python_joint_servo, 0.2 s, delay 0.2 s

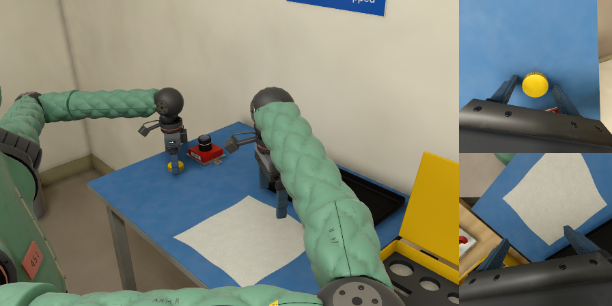R joints 98 26 -84 112 100 -96 87, 639 54 162, 0 0 -100, 0 100 0, 110. L joints -37 79 40 133 85 -98 29, 475 527 15, -1 0 -100, 10 99 0, 72. Torso joints 535. Base. Camera 370 -763 739, 19 86 -48, 97 -23 -4
right.servo_j([1.702, 0.446, -1.462, 1.950, 1.738, -1.678, 1.519])
right.gripper.move(0.110)
left.servo_j([-0.639, 1.373, 0.695, 2.314, 1.478, -1.715, 0.509])
left.gripper.move(0.072)
torso.move(0.535)
base.move(0.000, 0.000, 0.000)

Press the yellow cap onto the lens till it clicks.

left.servo_j([-0.639, 1.373, 0.694, 2.312, 1.478, -1.714, 0.508])
left.gripper.move(0.036)
